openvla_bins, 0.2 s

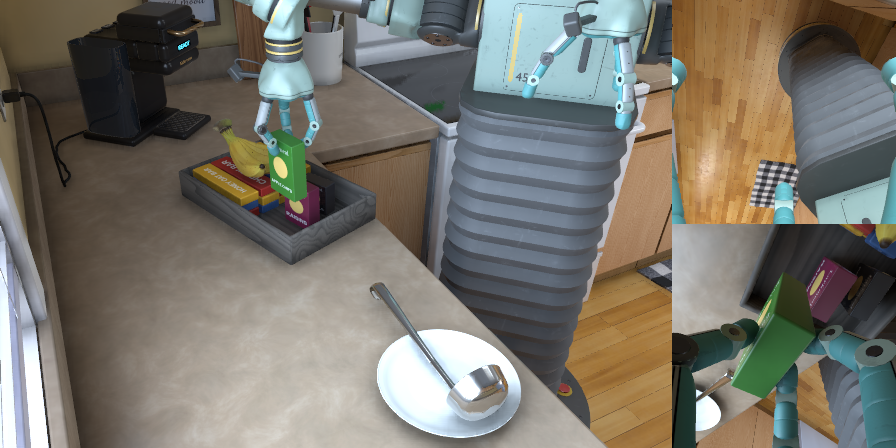R -83 -141 1065, 0 84 54, 74 -36 57, 30, tips 0 -29 147, 15 12 145, -16 12 145. L 357 -180 863, 0 84 54, -94 -18 28, 142, tips 0 82 147, 71 -41 147, -71 -41 147. Camera 669, 0 -84 -54

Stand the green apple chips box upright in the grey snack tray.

127 128 129 128 127 127 26 128 128 128 128 128 128 128 128 128 128 128 128 128 128 128 255 128 128 128 128 128 128 128 128 128
